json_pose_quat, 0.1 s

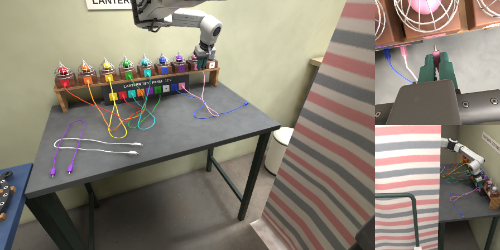R 897 -282 977, 41 -1 -91, 0 -100 1, 11. Base. Camera -33 187 1309, 76 -33 -56, -39 -92 1
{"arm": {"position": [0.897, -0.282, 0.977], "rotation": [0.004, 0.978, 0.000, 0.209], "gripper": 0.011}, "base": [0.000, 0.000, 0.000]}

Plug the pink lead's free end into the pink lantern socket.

{"arm": {"position": [0.900, -0.281, 0.975], "rotation": [0.004, 0.978, 0.001, 0.210], "gripper": 0.000}}
